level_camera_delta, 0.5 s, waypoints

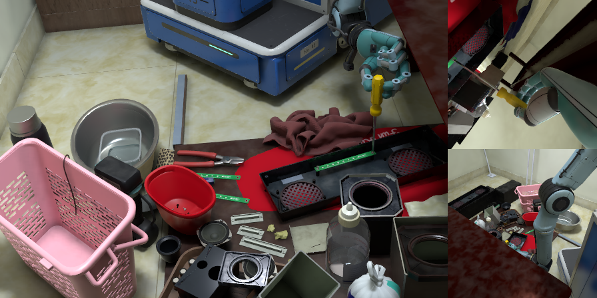R 255 775 1073, -38 0 -92, 92 3 -38, 16, tips 18 39 147, 28 74 149, 6 73 149, -12 52 66, -26 49 61. Camera 1002, -6 65 76, 100 10 0

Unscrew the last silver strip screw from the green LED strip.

R499504500499474500485t505531487i498483494m500486493r500500500l501499501
